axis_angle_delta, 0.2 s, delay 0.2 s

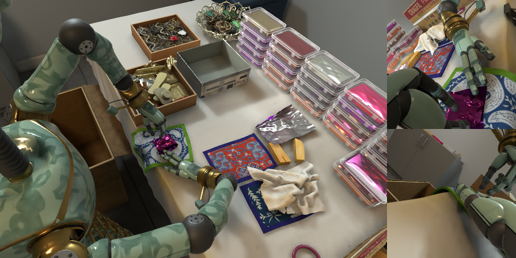R 380 3 714, -25 30 -92, -21 91 36, 25, tips 47 87 62, 22 120 81, 3 129 85. L 371 133 791, -3 -16 -99, -66 75 -10, 8, tips 12 -25 104, 13 -53 105, 6 -37 62. Camera 192 -335 1476, 34 50 -79, 87 -50 6

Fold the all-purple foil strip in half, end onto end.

right position: 0.0 0.0 -0.2; rotation: -0.99 -0.06 -0.12 0.6; gripper: 2.2; thumb: -0.1 0.0 0.0; index: 0.0 0.0 0.0; middle: -0.1 -0.7 0.7
left position: 2.2 -0.4 1.0; rotation: 0.06 0.28 -0.96 15.5; gripper: 0.8; thumb: 0.0 -0.1 0.0; index: 0.0 -0.1 0.0; middle: 0.0 0.0 0.0
